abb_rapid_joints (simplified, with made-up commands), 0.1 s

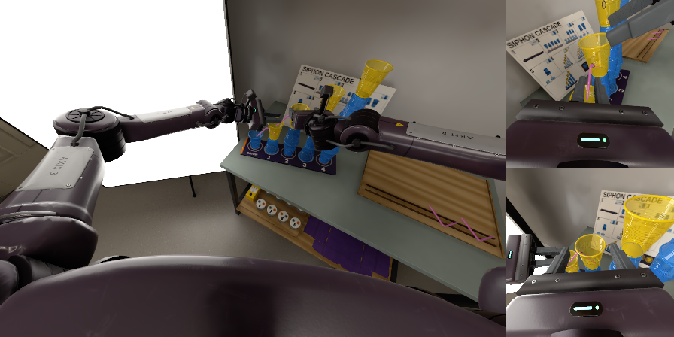R joints 93 50 -105 114 -21 -53 -65, 641 -125 1044, 92 10 -37, 11 -99 0, 77. L joints 82 28 -105 68 0 28 -116, 677 -43 981, 31 -90 -31, -94 -23 -26, 16. Torso joints 719. Base. Camera 128 6 1419, 56 5 -83, 9 -100 0
T_ROB_R: MoveAbsJ [93.3,50.3,-105.0,114.0,-20.5,-53.0,-64.6], v10, fine, tool0;
T_ROB_R: g_MoveTo 77.1;
T_ROB_L: MoveAbsJ [81.5,28.3,-105.2,68.1,0.2,28.4,-116.3], v10, fine, tool0;
T_ROB_L: g_MoveTo 16.4;
Set_torso [719.4];
Set_base [0.0,0.0,0.0];

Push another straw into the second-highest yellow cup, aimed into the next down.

T_ROB_R: MoveAbsJ [93.3,50.4,-104.9,114.3,-20.8,-53.1,-64.5], v20, fine, tool0;
T_ROB_L: MoveAbsJ [81.6,28.5,-105.2,68.4,0.2,28.5,-116.4], v20, fine, tool0;
Set_base [0.0,0.1,0.0];
